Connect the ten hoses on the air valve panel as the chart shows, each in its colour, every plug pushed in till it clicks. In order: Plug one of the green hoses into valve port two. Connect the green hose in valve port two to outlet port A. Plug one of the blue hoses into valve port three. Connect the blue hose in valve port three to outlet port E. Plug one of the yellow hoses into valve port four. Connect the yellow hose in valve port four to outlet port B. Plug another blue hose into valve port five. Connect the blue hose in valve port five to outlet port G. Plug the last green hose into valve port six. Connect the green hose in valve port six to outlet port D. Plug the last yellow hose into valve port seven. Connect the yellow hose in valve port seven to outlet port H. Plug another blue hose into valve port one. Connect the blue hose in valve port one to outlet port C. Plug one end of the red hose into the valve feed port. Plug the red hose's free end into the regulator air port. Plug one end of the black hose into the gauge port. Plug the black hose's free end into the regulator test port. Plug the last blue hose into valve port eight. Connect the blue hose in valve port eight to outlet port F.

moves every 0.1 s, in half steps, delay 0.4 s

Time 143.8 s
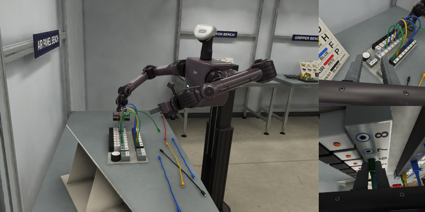C518 R446671655507572431600499510012e488589754 L497599551431547555562500578033e618544544

hold
hold
hold
hold
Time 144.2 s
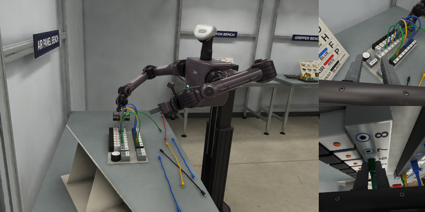C518 R446671655507572431600499510012e488589754 L497599551431547555562500578033e618544544

hold
hold
hold
hold
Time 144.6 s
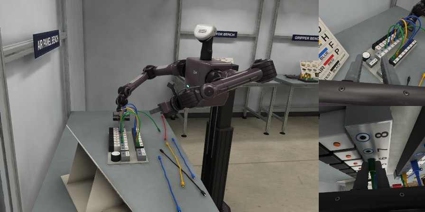C518 R446671655507572431600499510012e488589754 L497599551431547555562500578033e618544544

hold
hold
hold
hold
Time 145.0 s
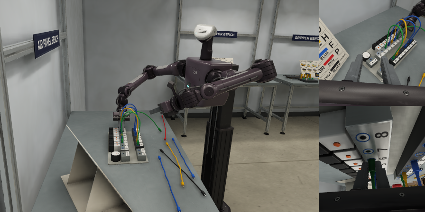C518 R446671655507572431600499510012e488589754 L497599551431547555562500578033e618544544

hold
hold
hold
hold
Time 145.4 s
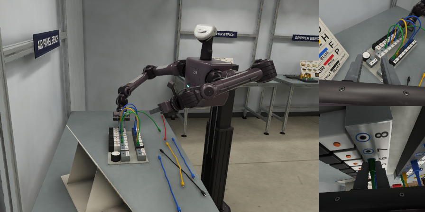C518 R446671655507572431600499510012e488589754 L497599551431547555562500578033e618544544

hold
hold
hold
hold
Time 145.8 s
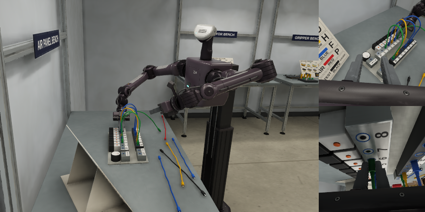C518 R446671655507572431600499510012e488589754 L497599551431547555562500578033e618544544

hold
hold
hold
hold
